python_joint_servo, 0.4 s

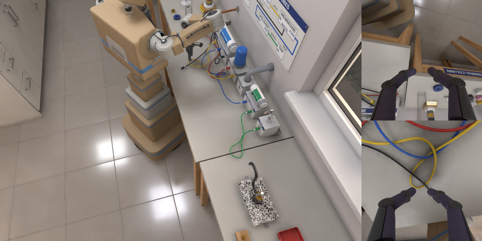R joints 104 21 -117 129 -64 -13 -23, 310 -164 81, 14 6 -99, -79 -60 -15, 24, tips 0 -21 146, 0 20 146. L joints 125 28 -138 145 -50 -23 88, 317 244 125, 31 -4 -95, 25 97 4, 24, tips 0 21 146, 0 -19 146. Torso joints 498. Base. Camera -566 -1097 1328, 32 42 -85, 73 -69 -6
right.servo_j([1.809, 0.359, -2.040, 2.246, -1.114, -0.232, -0.398])
right.gripper.move(0.024)
right.move_thumb(0.000, -0.021, 0.146)
right.move_index(0.000, 0.020, 0.146)
left.servo_j([2.182, 0.483, -2.408, 2.523, -0.880, -0.402, 1.531])
left.gripper.move(0.024)
left.move_thumb(0.000, 0.021, 0.146)
left.move_index(0.000, -0.019, 0.146)
torso.move(0.498)
base.move(0.000, 0.000, 0.000)

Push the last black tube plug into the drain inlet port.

right.servo_j([1.770, 0.291, -2.065, 2.201, -1.076, -0.120, -0.945])
left.servo_j([2.170, 0.482, -2.412, 2.519, -0.878, -0.412, 1.526])
left.move_index(0.000, -0.020, 0.146)
torso.move(0.501)
